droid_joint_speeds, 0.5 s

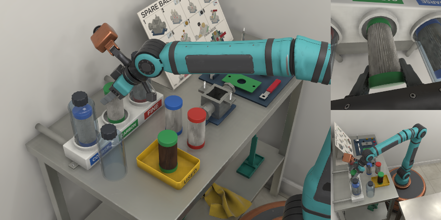R joints -33 -9 111 0 35 0, 607 354 994, 56 36 -74, -54 84 0, 54. Camera -322 812 1815, 61 -44 -66, -60 -80 -2

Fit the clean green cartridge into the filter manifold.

[0.00, 0.00, 0.00, 0.00, 0.00, 0.00, 0.33]
